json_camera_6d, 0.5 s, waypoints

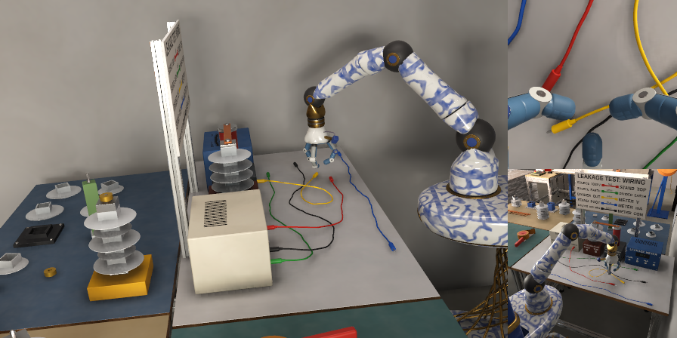R 234 -14 2051, 10 93 36, -99 14 -8, 33, tips 0 -24 133, 21 12 133, -21 12 133. Base. Camera 787, -9 -94 -34
{"arm": {"position": [0.234, -0.014, 2.051], "rotation": [0.126, 0.346, -0.930, -0.987, 0.141, -0.081], "gripper": 0.033, "thumb": [0.000, -0.024, 0.133], "index": [0.021, 0.012, 0.133], "middle": [-0.021, 0.012, 0.133]}, "base": [0.000, 0.000, 0.000]}

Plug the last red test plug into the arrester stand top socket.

{"arm": {"position": [0.248, -0.008, 2.090], "rotation": [0.068, 0.336, -0.939, -0.993, 0.114, -0.031], "gripper": 0.032, "thumb": [0.000, -0.024, 0.132], "index": [0.021, 0.012, 0.133], "middle": [-0.021, 0.012, 0.133]}, "base": [0.000, 0.000, 0.000]}
